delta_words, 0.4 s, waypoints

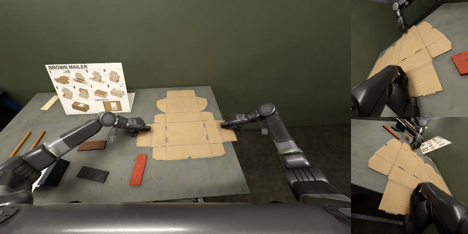R 320 619 364, -9 100 2, -97 -10 20, 28, tips 15 16 107, 17 75 107, 6 43 74, -10 40 66, -21 39 60. L -196 617 335, 9 100 3, -95 9 -31, 29, tips 19 -15 107, 16 -75 108, 6 -44 74, -10 -40 66, -22 -39 60. Base. Head 0 52. Camera 616, 0 80 60, 100 0 0

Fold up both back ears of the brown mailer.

R right 4 near 15 cw 3 tipleft 1 close 2t502502500i500498500m500500500r500500500l500500500 L left 3 down 3 away 16 cw 3 tipright 1 close 6t499494499i500500500m500500500r500500500l501500500 B500500500 E499500
